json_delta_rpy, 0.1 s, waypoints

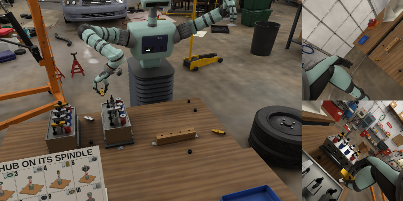R 523 -412 221, 0 1 -100, -3 -100 -1, 17, tips 13 24 104, 20 54 105, 6 53 105. L 458 317 536, 0 0 -100, -100 0 0, 81, tips 13 10 103, 18 -89 104, 3 -90 105. Base. Camera 1622 -443 834, -82 22 -53, 27 96 -1

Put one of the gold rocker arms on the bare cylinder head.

{"right": {"position": {"x": -1.2, "y": 10.7, "z": 0.0}, "rotation": {"roll": 0.0, "pitch": 0.1, "yaw": -18.0}, "grip": 0.03, "thumb": {"thumb_x": 3.0, "thumb_y": 18.0, "thumb_z": -6.0}, "index": {"index_x": -1.0, "index_y": -7.5, "index_z": -2.6}, "middle": {"middle_x": -1.5, "middle_y": -8.5, "middle_z": -3.1}}, "left": {"position": {"x": -0.4, "y": -0.1, "z": 0.1}, "rotation": {"roll": 0.0, "pitch": 0.1, "yaw": 0.1}}, "base": {"forward": -0.2, "left": 0.3, "turn_left": -0.1}}
